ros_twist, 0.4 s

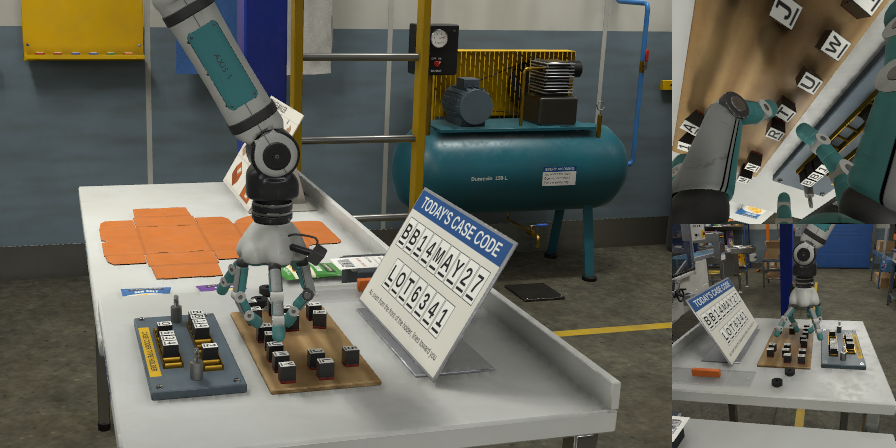R 609 -77 52, 0 0 -100, -86 50 0, 94, tips 0 -25 147, 111 -36 130, 13 18 147, -69 95 129, -111 -36 130. Base. Camera 178 -1453 563, 35 90 -25, 93 -35 2

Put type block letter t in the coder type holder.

twist: {linear: {x: 0.000, y: 0.006, z: -0.029}, angular: {x: 0.00, y: 0.00, z: 0.00}}
gripper: {position: 0.094}
thumb: {thumb_x: 0.000, thumb_y: 0.000, thumb_z: 0.000}
index: {index_x: 0.000, index_y: 0.000, index_z: 0.000}
middle: {middle_x: 0.000, middle_y: 0.000, middle_z: 0.000}
ring: {ring_x: 0.000, ring_y: 0.000, ring_z: 0.000}
little: {little_x: 0.000, little_y: 0.000, little_z: 0.000}
cmd_vel: {linear: {x: 0.000, y: 0.000}, angular: {z: 0.000}}
